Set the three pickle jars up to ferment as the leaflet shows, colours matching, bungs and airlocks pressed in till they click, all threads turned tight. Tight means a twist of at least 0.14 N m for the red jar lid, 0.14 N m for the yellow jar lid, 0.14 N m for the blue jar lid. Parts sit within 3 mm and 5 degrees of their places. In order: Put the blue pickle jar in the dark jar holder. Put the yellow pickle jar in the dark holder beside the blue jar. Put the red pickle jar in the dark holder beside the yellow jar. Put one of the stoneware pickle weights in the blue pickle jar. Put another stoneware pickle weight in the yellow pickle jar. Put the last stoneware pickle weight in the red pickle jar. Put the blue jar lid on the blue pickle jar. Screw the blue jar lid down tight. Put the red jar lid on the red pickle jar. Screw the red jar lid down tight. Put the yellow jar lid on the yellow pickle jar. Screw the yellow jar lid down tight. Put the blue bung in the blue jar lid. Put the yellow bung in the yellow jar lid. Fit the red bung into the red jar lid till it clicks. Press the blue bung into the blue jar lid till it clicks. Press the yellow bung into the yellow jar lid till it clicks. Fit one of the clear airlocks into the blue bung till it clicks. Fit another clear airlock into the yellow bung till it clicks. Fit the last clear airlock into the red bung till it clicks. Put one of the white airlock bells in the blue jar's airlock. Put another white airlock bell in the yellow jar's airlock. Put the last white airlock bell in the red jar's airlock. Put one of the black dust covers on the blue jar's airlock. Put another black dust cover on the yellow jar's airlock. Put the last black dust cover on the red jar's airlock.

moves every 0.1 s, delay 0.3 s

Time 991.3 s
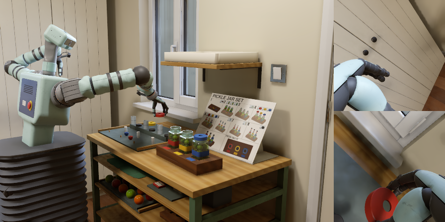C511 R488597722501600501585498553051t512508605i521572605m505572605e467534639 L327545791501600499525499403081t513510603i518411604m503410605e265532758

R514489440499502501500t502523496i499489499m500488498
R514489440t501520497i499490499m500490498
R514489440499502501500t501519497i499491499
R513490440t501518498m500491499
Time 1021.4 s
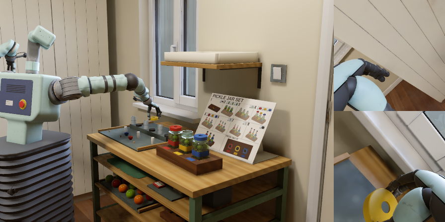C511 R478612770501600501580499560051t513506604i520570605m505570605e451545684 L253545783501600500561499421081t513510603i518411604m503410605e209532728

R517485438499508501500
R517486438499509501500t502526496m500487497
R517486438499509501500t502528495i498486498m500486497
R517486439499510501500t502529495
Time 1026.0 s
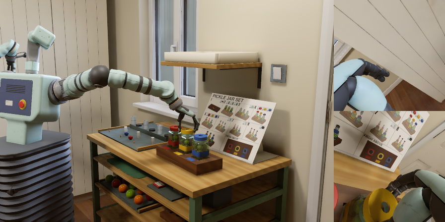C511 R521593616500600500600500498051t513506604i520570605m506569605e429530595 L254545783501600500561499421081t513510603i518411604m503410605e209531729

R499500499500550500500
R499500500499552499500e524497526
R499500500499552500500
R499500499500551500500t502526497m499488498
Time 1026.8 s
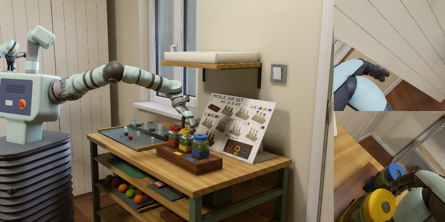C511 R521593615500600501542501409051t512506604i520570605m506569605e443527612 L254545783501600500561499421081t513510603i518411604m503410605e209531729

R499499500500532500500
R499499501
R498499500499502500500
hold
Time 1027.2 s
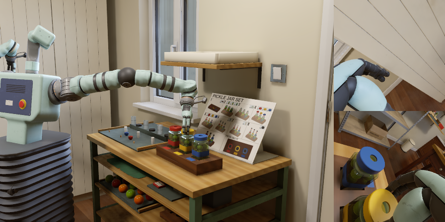C511 R520594615500600500468500405051t512506605i520569605m505569605e455537632 L254545783501600500561499421081t513510603i518411604m503410605e209531729

Rt503525497i499488499m500488498
Rt501511500i499495500m500495500
R499498500t499500500i500501500m499500500
Rt500499500m500501500
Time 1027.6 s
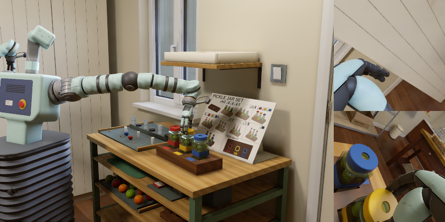C511 R520594615500600500458500409051t512506605i520570605m505569605e456540636 L254545782501600500561500421081t513510603i518411604m503410605e209531729

Rt500499500i500501500m500501500
R499498499500487500500t500498500i500502500m500502500
R499498498500468500500t500496500i500504500m500503500
R499498499501457500500i500505500m500505500
R499498500501452500500t500498500i500503500
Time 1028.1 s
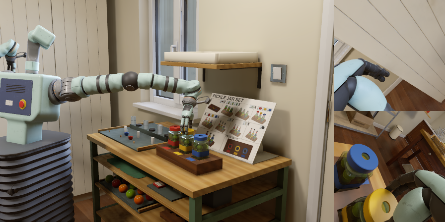C511 R520594615500600500458500409055t512504605i520572605m505572605e456540636 L254545782501600500561500421081t513510603i518411604m503410605e209531729

R499498500501450500500t501501500e473487458
R499498500501449500500
R499499500501449500500
R499498499501449500500e473499468
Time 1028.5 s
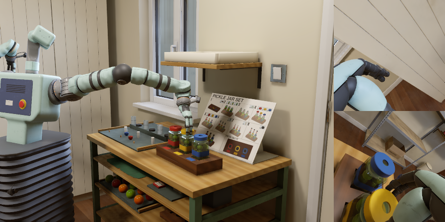C511 R521594615500600500517500402063t512500605i520576605m505576606e447529618 L254545782501600500561500421081t513510603i518411604m503410605e209531729

R499499499501449500500
R499499499501449500500e479510476
R499498498501459499500t500504500i500495500m500495500
R500498498501479499500
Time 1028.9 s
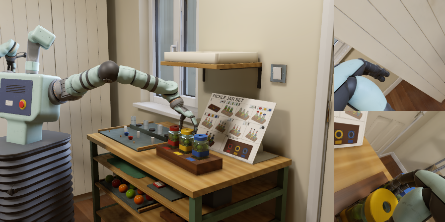C511 R521594616500600499582500443062t513502605i520576605m505577606e435527603 L254545783501600500561499421081t513510603i518411604m503410605e209531729

R500498498t500504500i500495500m500495500
Rt500504500i500495500m501495500
Ri499498500m500498499
R499498499500502500500t500515499i499493500m500494499
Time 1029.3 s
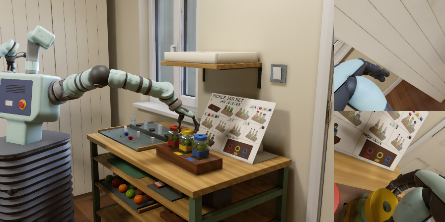C511 R521594616500600500600500497056t513504605i520573605m505574606e429530596 L254545782501600500561499421081t513510603i518411604m503410605e209531729

R499498499500512500500t501525497i499488499m500489498
R499498499500530500500t502528496i499486499m500487498e508492510
R499498499500543500500t502529495i499484498m500486497
R499498499500549500500m500485497
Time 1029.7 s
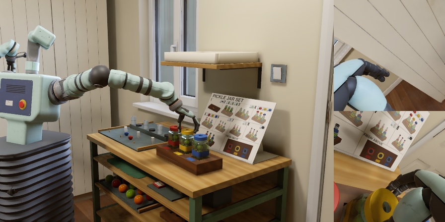C511 R521594616500600500600500496053t513506605i520571605m505572605e429530596 L254545783501600500561499421081t513510603i518411604m503410605e209531729

R499498499499551500500
R499498498499552500500t503529495m499486497
R499498498499552500500
R499498499499552500500
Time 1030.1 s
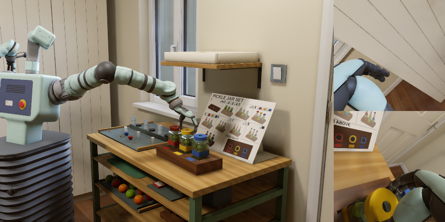C511 R521594616500600501581501441051t512507605i521571605m506571605e435526603 L254545783501600500561500421081t513510603i518411604m503410605e209531729

R498498500499550500500
R498498499499547500500
R498497499499541500500e522528549
R498497501500523500500
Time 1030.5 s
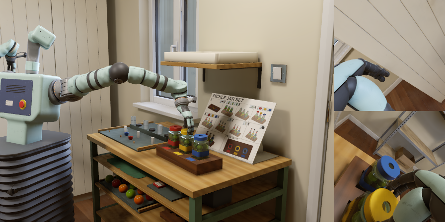C511 R521594615500600501515501401051t512507605i521570605m505570605e448530618 L254545783501600500561500421081t513510603i518411604m503410605e209532729

R499497501499507499500
hold
hold
hold
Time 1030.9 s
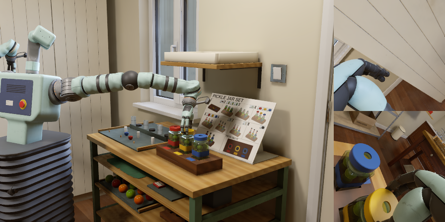C511 R521594616500600501459501409051t513506605i521570605m505570605e456539635 L254545783500600500561500421081t513510603i518411604m503410605e209531729

R499497500
R498496500
hold
hold
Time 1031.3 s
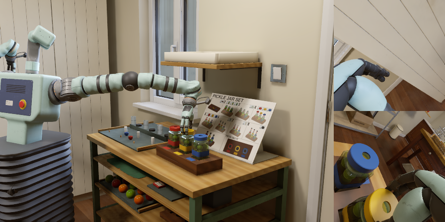C511 R521594615500600500458500409051t513506605i521570605m504570605e456540636 L254544782501600500561500421081t513510603i518411604m503410605e209531729

hold
Rt502521497i498490499m500491498
Rt501506500i499497500m500497500
Rt500499500i500501500m500501500
Rt500499500i500501500m500501500
Rt500499500i500502500m500502500
Rt500498500i500502500m500502500
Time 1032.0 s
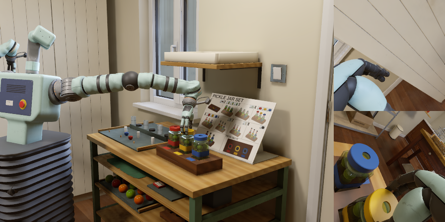C511 R521594615500600500458500409053t513505605i521570605m504570605e456539636 L254544782500600500561500421081t513510603i518411604m503410605e209531729

Rt500496500i500504500m500504500
Rt500497500
Rt500499500i500503500m500503500
Rt500501500m501502500
R499498499500495500500i499501500
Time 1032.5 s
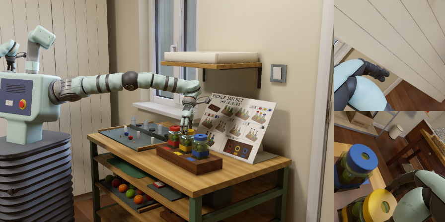C511 R520594615500600500458500409059t513502605i521574605m504574605e456539636 L254545783501600500561499421081t513510603i518411604m503410605e209531729

R499498498500478500500
R498498499500462500500
R498498500501453500500
R499498500501450500500
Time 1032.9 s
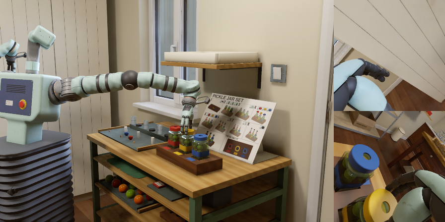C511 R521594615500600499466499406063t513501605i520577605m505577605e456538635 L254545783500600500561500421081t513510603i518411604m503410605e209531729

R499498500501450500500
R499498500501450500500e472494463
R499499500501449500500
R499499500501449501500
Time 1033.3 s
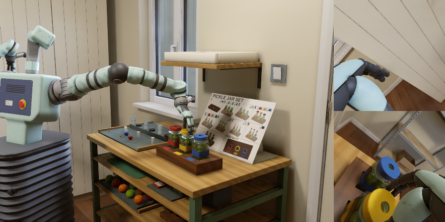C511 R521594615500600499537499407063t513502605i520577605m505577605e446529615 L254545782501600500561500421081t513510603i518411604m503410605e209531729

R499499499501449501500e477507474
R499499498501452500500t500501500i500498500m500498500
R499499498501469499500t500507500i500495500m500495500
R500498498501488499500t500504500i500495500
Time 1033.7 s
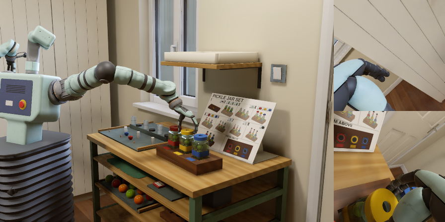C511 R520594616499600499592500460063t513502605i520577605m505577605e434527601 L254545783501600500561499421081t513510603i518411604m503410605e209532729

Rt500504500i500495500m500495500
Rt500499500i500499500m500499500
R499498499500502500500t500509500i500496500m500496499
R499498499500506500500t501520498i499491500m500491498
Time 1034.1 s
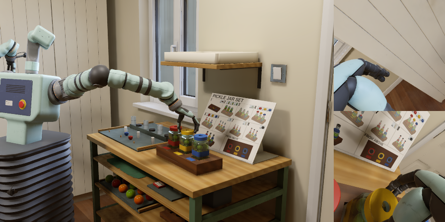C511 R521594616500600500600500498055t513505605i520573605m505573606e429530595 L254545782501600500561499421081t513510603i518411604m503410605e209531729

R498499499500521500500t502529495i499486499m500487497e505495506
R498499499500538500500
R500498499500547500500t502528494i499484498m500485497
R500498499500550500500e524497526
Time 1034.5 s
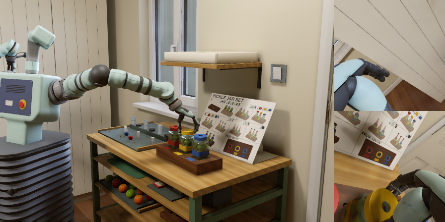C511 R520594616500600500599500489052t513507605i520572605m505572605e429530596 L254545782501600500561500421081t513510603i518411604m503410605e209531729

R499498499500551500500
R499498499499552500500t502526496i498486499m499486498
R499498499499552500500t503524496i498487499m499488498
R498498499499552500500t503521497i498489499m499490498
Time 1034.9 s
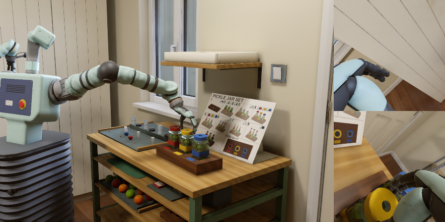C511 R521594616500600501568501427051t512508604i521571605m506571605e437527604 L254545783501600500561499421081t513510603i518411604m503410605e209531729

R498498499499550500500t502519498i499490500m500491499
R498498499499547500500t501517499i499491500m500492499
R498498500500532500500
R499498501500513500500t502521497i499490499m500491498
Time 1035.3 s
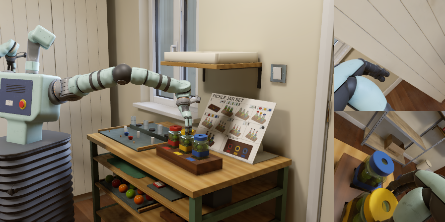C511 R520594615500600501495501400051t513507604i520571605m505571605e449530620 L254545783501600500561500421081t513510603i518411604m503410605e209531729

Rt503529494i499487498m500487497
R498497499t503529494i499486498
hold
Rt502526496i499487499m500488498
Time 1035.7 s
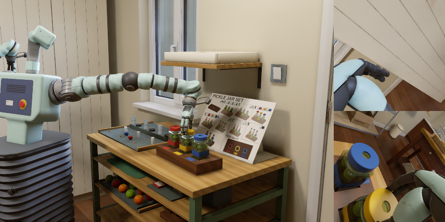C511 R521594616500600501457501409051t513507605i520571606m505571605e456540635 L254544783500600500561500421081t513510603i518411604m503410605e209531729

Rt501512499i499494500m500494499
Rt500499500i500501500m500501500
Ri500501500
Rt500499500i500502500m500502500
Rt500499500i500502500m500502500
Rt500497500i500504500m500504500
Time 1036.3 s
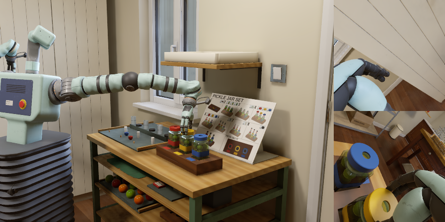C511 R520594616500600500458500409054t513505604i520572605m505572605e456540635 L254545782500600500561500421081t513510603i518411604m503410605e209531729

Rt500496500
Rt500497500
Rt500499500
hold
Rt500501500
R499498500500499500500
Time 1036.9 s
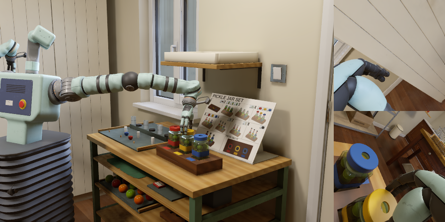C511 R520594615500600500458500409062t513502605i520576605m505576605e456540635 L254545782501600500561500421081t513510603i518411604m503410605e209531729

R499498499500486500500
R499498498500467500500
R498498499500455500500
R498498500501451500500
R499498500501450500500e473487459
R499498500501449500500
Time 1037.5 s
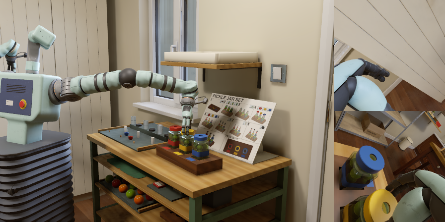C511 R521594615500600500482500402062t513502604i520577605m505576605e453534627 L254545783500600500561500421081t513510603i518411604m503410605e209531729

R499499500501449500500
R499499500501450500500e473500468
R499499499501450500500
R499499499501449500500e480511477
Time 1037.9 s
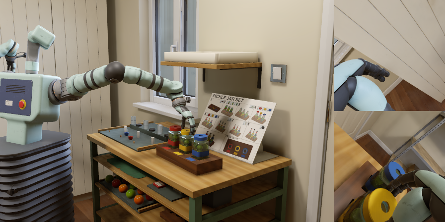C511 R520594616500600499556500417062t513502604i520577605m505576605e441527609 L254545782501600500561499421081t513510603i518411604m503410605e209532729

R500498498501461500500t500505500i500495500m500495500
R500498498501481500500
R500498498t500505500i500495500m500495500
Rt500505500i499500500m500501500
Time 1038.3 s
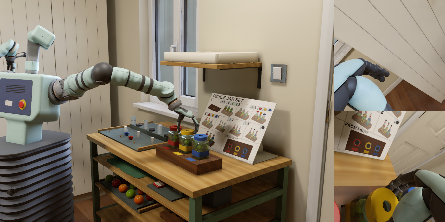C511 R520594616500600499598500481062t513502604i520577605m505576605e430529597 L254545782501600500561499421081t513510603i518411604m503410605e209531729

R499498499500501500500t500505500i500498500m500498500
R499498499500503499500t500516499i499492500m500492499
R499499499501514500500t501525496i499487499m500486497
R499499499500531500500t502528495i499486499m500486497e509491511
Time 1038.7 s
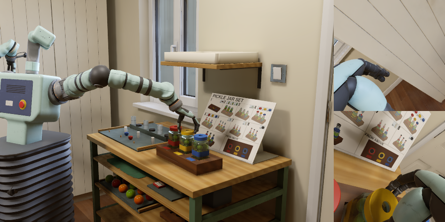C511 R521594616500600500600500498055t513506604i520573605m505573605e429530595 L254545783501600500561499421081t513510603i518411604m503410605e210532729

R499498499500544500500t502528495i499484499m500485497
R499498499500550500500i499484498
R499498499499552500500m499485497
R499498498499552500500t503527495i498486498m499486497
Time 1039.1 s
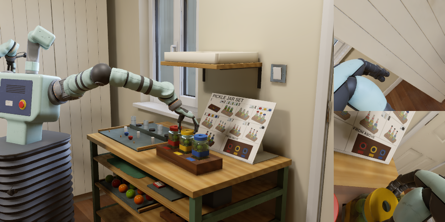C511 R520594616500600500596500474051t512508604i520572605m506572605e431528598 L254545782501600500561500421081t513510603i518411604m503410605e210532729

R499498498499551500500t503526496i498487499m499487498
R498498499499551500500t503524496i498488499m500489498
R498498499499551500500t502522497i499489499m500490498
R499498499499549500500e526525550
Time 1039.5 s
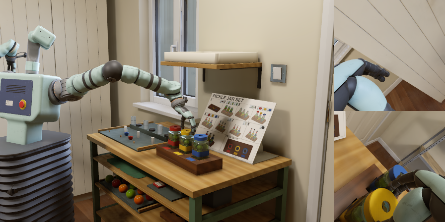C511 R521594616500600501550501413051t512507605i521571605m505571605e442527610 L254545783500600500561500421081t513510603i518411604m503410605e209532729

R499498500499540500500t501521497i499490499
R499498501499520500500t501523497
R498497500499505500500t502526496i499489499m500489498
R498497499i499488499
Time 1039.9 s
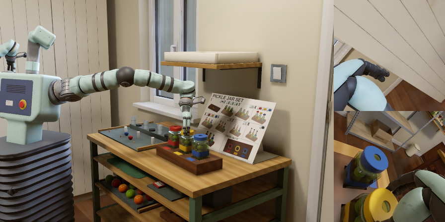C511 R520594615500600501475501403051t513506605i520570605m505570605e453535629 L254545783501600500561500421081t513510603i518411604m503410605e209532729

Rt502526496
hold
Rt501516499i499493500m500493499
Rt500503500i500499500m500499500
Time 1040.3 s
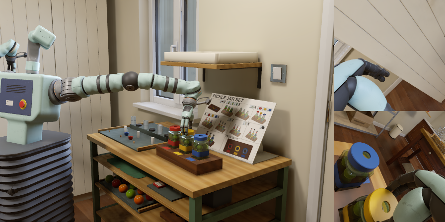C511 R520595616500600500458500409051t513507604i520571605m505571605e456540636 L254544782501600500561500421081t513510603i518411604m503410605e209532729

Rt500499500i500501500m500501500
Rt500499500i500501500m500501500
Rt500499500i500502500m500502500
Rt500498500i500503500m500503500
Rt500496500i500504500m500504500
Rt500497500
Rt500499500
hold
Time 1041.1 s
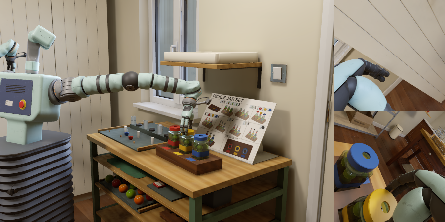C511 R520594615500600500458500409058t513503605i520574605m506574605e456540636 L254545783501600500561500421081t513510603i518411604m503410605e209531729

Rt500501500
hold
R499498499500493500500
R499498498500474500500
R498498498500459500500
R498498500501452500500
R499498500501450500500
